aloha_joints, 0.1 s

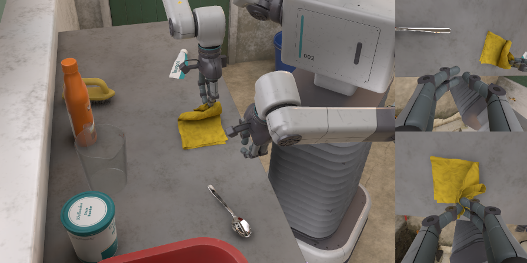R joints -28 127 45 114 -65 77 -6, 471 -223 94, 2 2 -100, -61 -79 -3, 0, tips 0 -5 147, 12 6 147, -12 8 148. L joints 102 15 -76 57 -73 98 -79, 611 -30 126, -24 -35 -91, -52 -74 42, 4, tips 0 11 146, 12 -10 147, -12 -10 146. Torso joints 188. Camera 1333 311 843, -63 -42 -65, -55 83 -1
[1.775, 0.253, -1.329, 0.997, -1.267, 1.702, -1.375, 0.03, 0.000, 0.011, 0.146, 0.012, -0.010, 0.147, -0.012, -0.010, 0.146, -0.487, 2.210, 0.783, 1.982, -1.130, 1.343, -0.111, 0.00, 0.000, -0.005, 0.147, 0.012, 0.006, 0.147, -0.012, 0.008, 0.148, 0.188]

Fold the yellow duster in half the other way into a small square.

[1.771, 0.252, -1.330, 0.995, -1.268, 1.700, -1.378, 0.03, 0.000, 0.011, 0.146, 0.012, -0.010, 0.146, -0.012, -0.010, 0.146, -0.525, 2.239, 0.815, 1.958, -1.122, 1.340, -0.222, 0.00, 0.000, 0.000, 0.145, 0.012, 0.004, 0.146, -0.012, 0.002, 0.146, 0.189]
